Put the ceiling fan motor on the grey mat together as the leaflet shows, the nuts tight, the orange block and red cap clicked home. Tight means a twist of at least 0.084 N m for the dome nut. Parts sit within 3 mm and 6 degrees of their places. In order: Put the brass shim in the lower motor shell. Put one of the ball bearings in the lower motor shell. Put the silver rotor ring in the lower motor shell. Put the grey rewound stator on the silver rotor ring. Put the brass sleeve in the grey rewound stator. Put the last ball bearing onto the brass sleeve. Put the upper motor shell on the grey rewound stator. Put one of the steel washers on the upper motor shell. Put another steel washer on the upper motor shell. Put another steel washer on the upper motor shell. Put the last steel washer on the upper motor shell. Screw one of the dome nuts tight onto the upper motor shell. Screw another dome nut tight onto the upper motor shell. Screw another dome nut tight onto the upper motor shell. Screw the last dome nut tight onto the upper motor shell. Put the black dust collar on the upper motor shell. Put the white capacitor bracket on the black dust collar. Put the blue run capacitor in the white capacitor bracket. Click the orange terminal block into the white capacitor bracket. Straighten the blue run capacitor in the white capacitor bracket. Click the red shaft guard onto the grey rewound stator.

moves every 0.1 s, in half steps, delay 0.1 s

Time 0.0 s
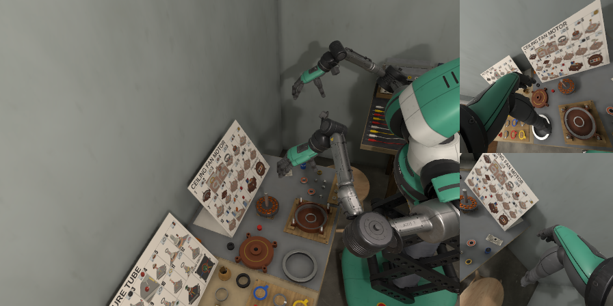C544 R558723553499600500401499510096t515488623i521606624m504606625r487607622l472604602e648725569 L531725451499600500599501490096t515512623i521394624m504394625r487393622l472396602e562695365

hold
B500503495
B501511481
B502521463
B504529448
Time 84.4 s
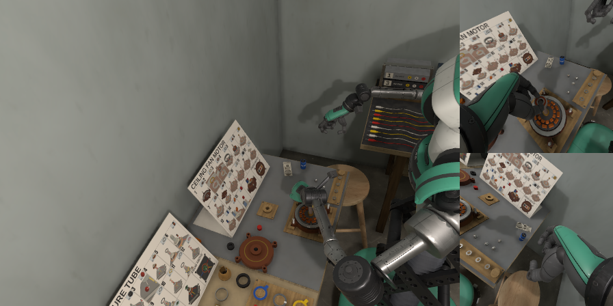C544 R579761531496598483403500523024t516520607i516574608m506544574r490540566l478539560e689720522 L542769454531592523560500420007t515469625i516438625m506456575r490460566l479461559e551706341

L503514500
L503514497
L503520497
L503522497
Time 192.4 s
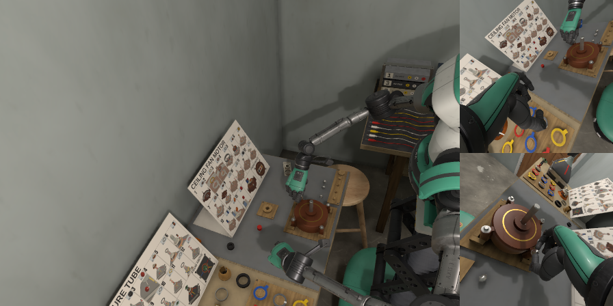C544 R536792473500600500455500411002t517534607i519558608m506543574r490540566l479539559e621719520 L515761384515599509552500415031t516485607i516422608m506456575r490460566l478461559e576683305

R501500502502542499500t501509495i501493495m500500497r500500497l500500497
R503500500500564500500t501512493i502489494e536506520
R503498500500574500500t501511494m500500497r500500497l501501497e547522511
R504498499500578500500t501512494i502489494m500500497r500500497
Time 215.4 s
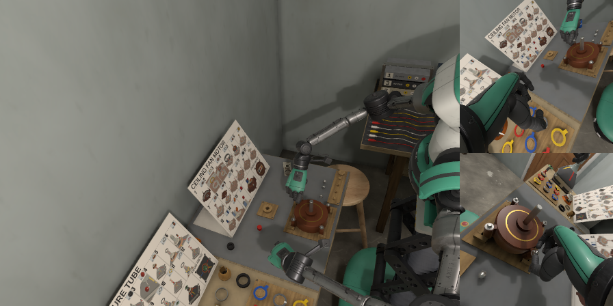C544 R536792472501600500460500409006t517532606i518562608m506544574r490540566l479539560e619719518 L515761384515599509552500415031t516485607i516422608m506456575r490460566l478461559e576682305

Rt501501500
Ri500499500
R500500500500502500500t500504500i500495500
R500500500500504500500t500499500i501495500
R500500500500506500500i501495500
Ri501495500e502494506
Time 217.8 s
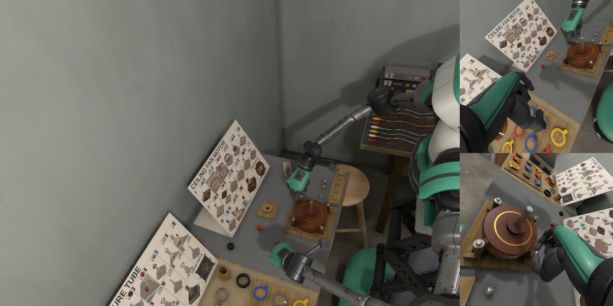C544 R536792473501600501432501427002t515534607i518557609m506545564r491541557l479541552e623717523 L515761384515599509552500415031t516485607i516422608m506456575r490460566l478461559e576682305

R500496500t500499500i500501500
R504478505500502500500t500497500i500503500
R510462512t501494501i499508499m500499504r500500503l500499502
R532470533500510500500t502496500m500500506r500499504l500498505
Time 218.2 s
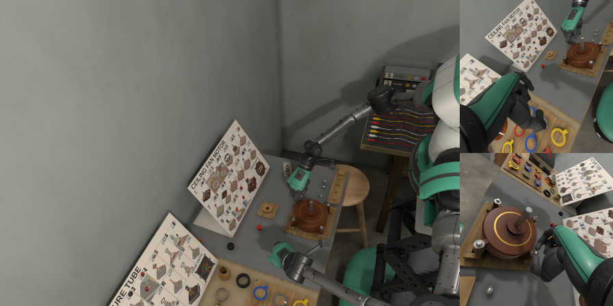C544 R536790473501600501432501427006t515531607i518559609m506544565r491541557l479541552e624716524 L515761384515599509552500415031t516485607i516422608m506456575r490460566l478461559e576682305

R554490554500518500500t502499499m500500506r499501505
R567510567500520500500m500500505r499500505l500500503
R568522569498520501500r500500504l500501503
R567530567498520501500m500500502r500499503l501500502
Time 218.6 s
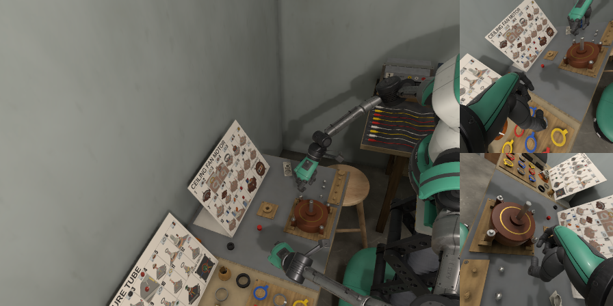C544 R546787483500600501424501435013t517527607i517566608m506544572r490541563l478539557e636712532 L515760384515599509552500415031t516485607i516422608m506456575r490460566l478461559e576682305

R565532565500520500500
R563532565500520500500m500500501r500500501l501500501
R559530560500518500500l500500501
R545532546500514500500
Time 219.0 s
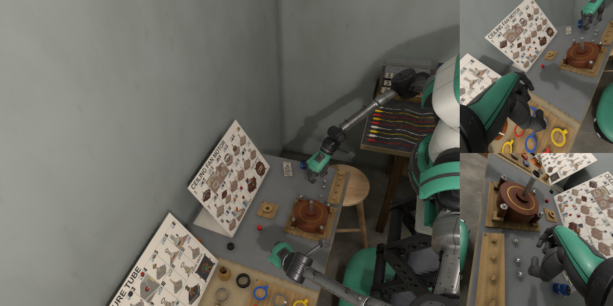C544 R560794497499600500415500447013t517528606i517567608m506544574r490540566l479539559e651709537 L515761384515599509552500415031t516485607i516422608m506456575r490460566l478461559e576682305

R528534529500510500500
R514526514
R504512505
hold
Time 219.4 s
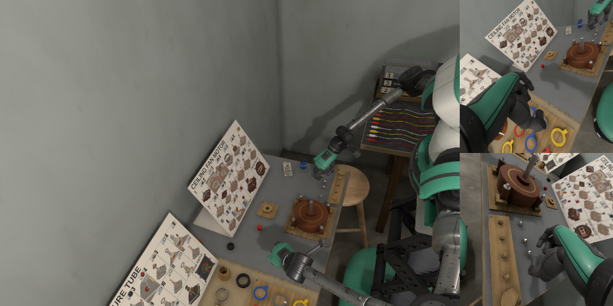C544 R567801505499600500411499454013t517528606i517567608m506544574r490540566l479539560e657709537 L516760384514599509552500415031t516485607i516422608m506456575r490460566l478461559e576682305

hold
hold
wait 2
R501512494t501502500i500499499
R501524489500498497500t501503499i501496498m500500499r500500499l500500499
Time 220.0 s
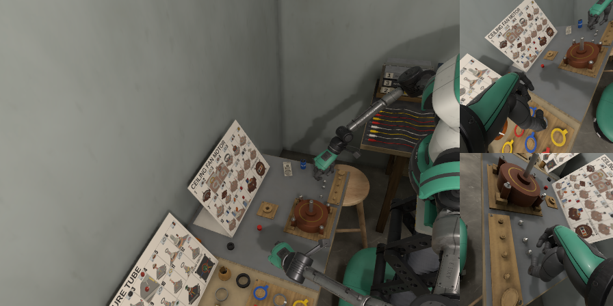C544 R567801505499600500411499454013t517528606i517567608m506544574r490540566l479539560e657709537 L515760384514599509552500415031t516485607i516422608m506456575r490460566l478461559e576682305

R502528490t500502500i500497500m500500501r499500500l501500500
R501524494i500499500m500500501r499500500
R502524499t500503499i500498499m500500498r500500499l500500499e489506496
R502520499t500501500i500499500m499500500r501500500l500500501
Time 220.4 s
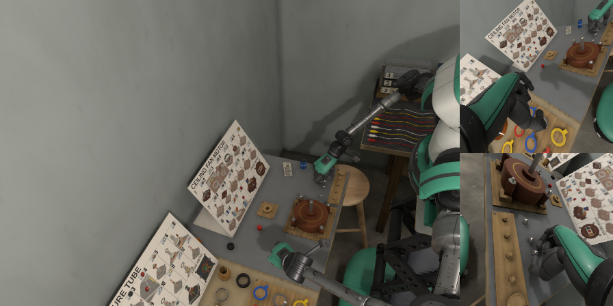C544 R567806503501600500412501453009t517530606i518564608m506543574r489540566l479539559e655712536 L515761384515599509552500415031t516485607i516422608m506456575r490460566l478461559e576682305

R498510501i500498500m500500499l500500499
Rt500500501i500500501m500500501r500500501l500500501
Rt500501500i500499501
Rt500504498i500497499m500500498r500500497l500500498
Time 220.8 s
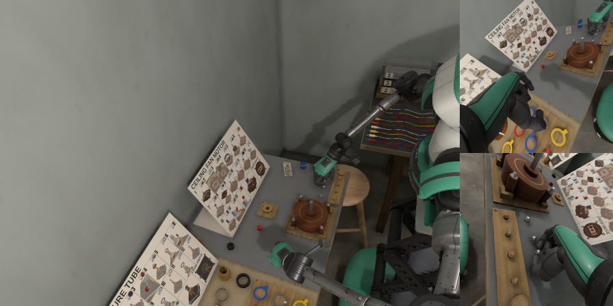C544 R567809503500600500412500453006t517532606i518562607m506543573r490540566l478539559e653712535 L515760384514599509552500415031t516485607i516422608m506456575r490460566l478461559e576682305

Rt501504498i501496499m500500497l501500497
Rt501504499m500500497r500500497l501501497
Rm500500497r500500497l501501497
Ri500497500m500500497r500500497
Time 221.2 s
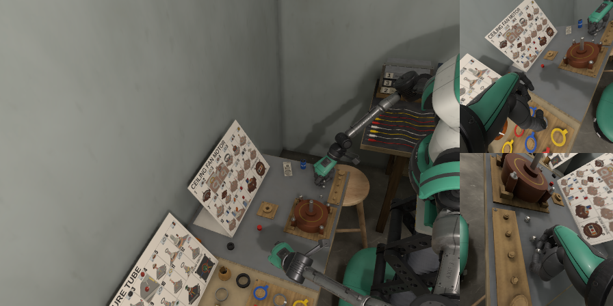C544 R567809503500600500412500453002t518534605i519560606m506543571r490540563l479539557e653713535 L515761384515599509552500415031t516485607i516422608m506456575r490460566l478461559e576682305

Rm500500497r500500497l500500498
Rt500503499m500500497r500500497l500500498
R503498500i501497499m500500497l500500498
R503482495500498500500i501496499m500500497r500501498l500501498
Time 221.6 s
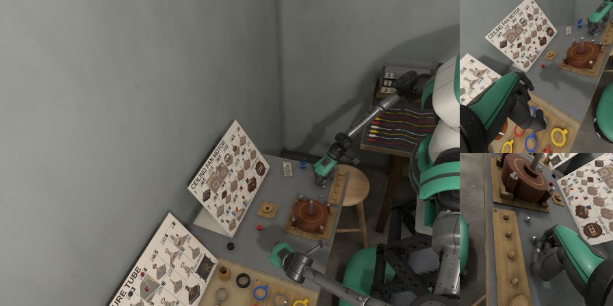C544 R567809503500600500412500453002t518535606i518559607m506543567r490540559l479540554e653713535 L515760384514599509552500415031t516485607i516422608m506456575r490460566l478461559e576682305

R502460483500494500500l500501498
R501448456500484500500t500504499m500501498r499501498
R504446428500472500500t500504498r499501499l500501499
R504448415500468500500
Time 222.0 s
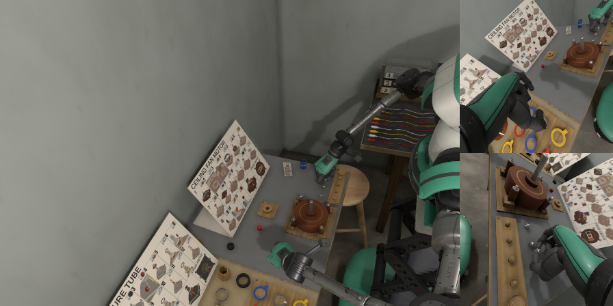C544 R567802498500600500415500448002t518535606i519559607m506544564r490541557l478541551e655710536 L515760384515599509552500415031t516485607i516422608m506456575r490460566l478461559e576682305

R503450411499468498500m500501499r500502499
R499456409499466498500
R495462407498466501500
R490470405498466501500
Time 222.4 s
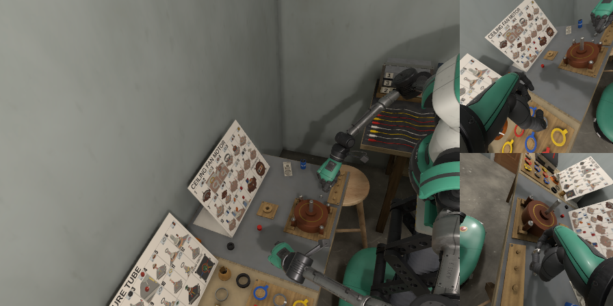C544 R568792480500600501430501429002t517535606i519559607m506545562r490543556l478542551e650710536 L515760384514599509552500415031t516485607i516422608m506456575r490460566l478461559e576682305

R486478403499466498500e437518479
R481488403499466498500e425520470
R475494402500468500500
R472498402500468500500
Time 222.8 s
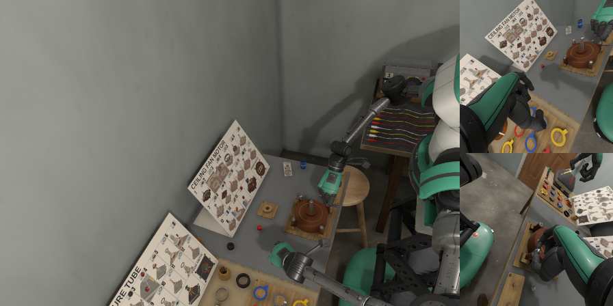C544 R565787459500600500450501413002t517535606i519559607m506545562r490543556l478542551e637714531 L516761384514599509552500415031t516485607i516422608m506456575r490460566l478461559e576682305

R469498407498468501500
R453500422498468501500
R437500440498470501500
R442508462498476501500
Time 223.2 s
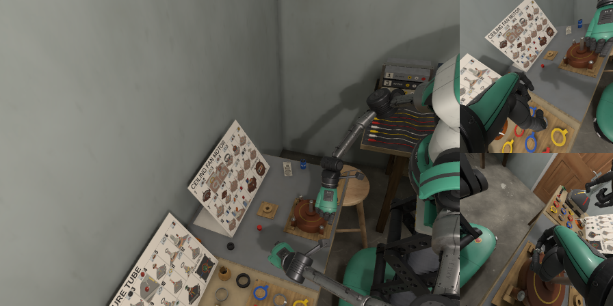C544 R556787438500600501475501403002t517535606i519559607m506545562r490543556l478542551e617720515 L516760384514599509552500415031t516485607i516422608m506456575r490460566l478461559e576682305

R458516480500484500500
R479514493
R494508499
hold
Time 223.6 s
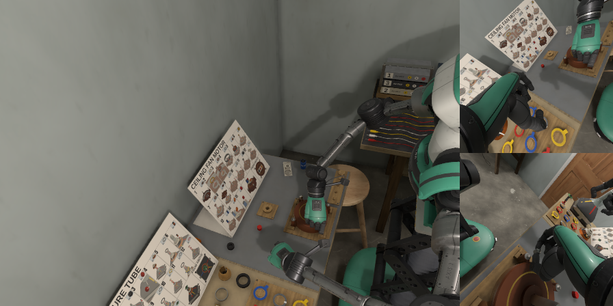C544 R548789434501600500485501401002t517535606i519559607m506545562r490543556l478542551e612721509 L515761384515599509552500415031t516485607i516422608m506456575r490460566l478461559e576682305

hold
hold
hold
hold
R501500502t502507497i501493497m500500501r500500501
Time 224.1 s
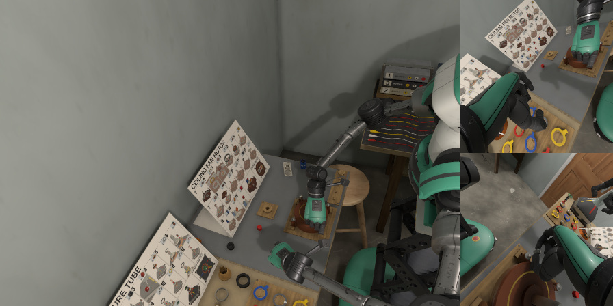C544 R548790434500600500485500401002t517535606i519559607m506545562r490543556l478542551e612721509 L515761384515599509552500415031t516485607i516422608m506456575r490460566l478461559e576682305

R504502505t502512494i502489494
R507502505
R508504507r500500499
R508504507i501488494
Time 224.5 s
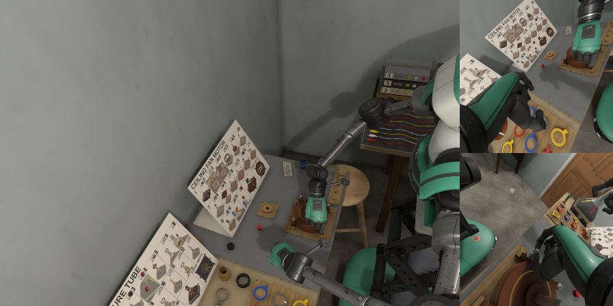C544 R549790434500600500485500401002t518535606i520559607m506545563r490543557l478542551e612721510 L515761384515599509552500415031t516485607i516422608m506456575r490460566l478461559e576682305

R508504507498500501500t502512494
R505504503
hold
R500502500
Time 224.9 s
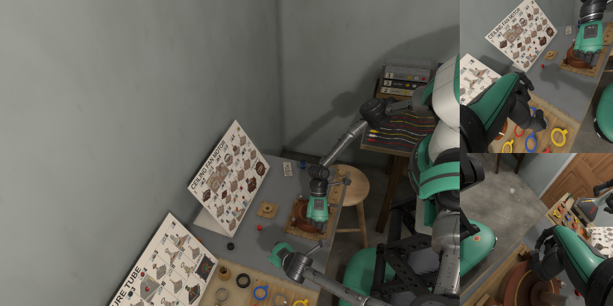C544 R551791436500600500485500401002t518535606i520559608m506545563r490543556l478542551e614722511 L515760384515599509552500415031t516485607i516422608m506456575r490460566l478461559e576682305

R500504500
R500506500
R500504500
R500504500
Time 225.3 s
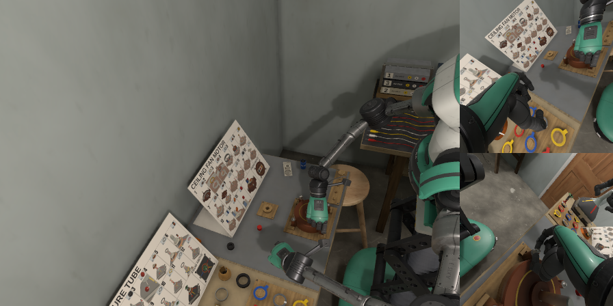C544 R550792436500600500485500401002t518535606i520559608m506545563r490543556l478542551e614722511 L515761384515599509552500415031t516485607i516422608m506456575r490460566l478461559e576682305

hold
R500502500
R500500500
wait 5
R500500500500518500500
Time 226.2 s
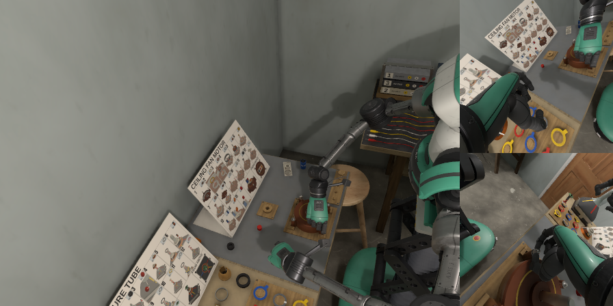C544 R550793436500600500485500401002t518535606i520559608m506545563r490543556l478542551e614722511 L515760384515599509552500415031t516485607i516422608m506456575r490460566l478461559e576682305

R501500502502540499500
R501500502502564499500e538514518
R503500500502580499500
R504500502502590499500
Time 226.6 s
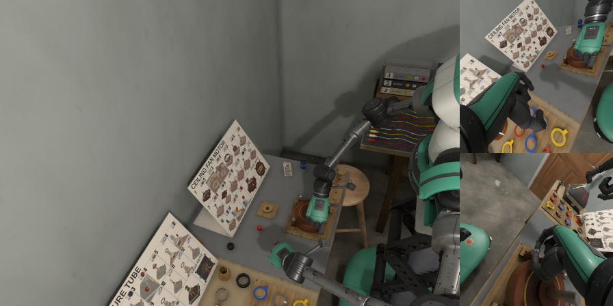C544 R550793436500600500459500409002t518535606i520558608m506545563r490543556l478542551e618724513 L515760384515599509552500415031t516485607i516422608m506456575r490460566l478461559e576682305

R504500499500594500500
R503500500500600500500
R503500500502608499500
R503498500503612500500
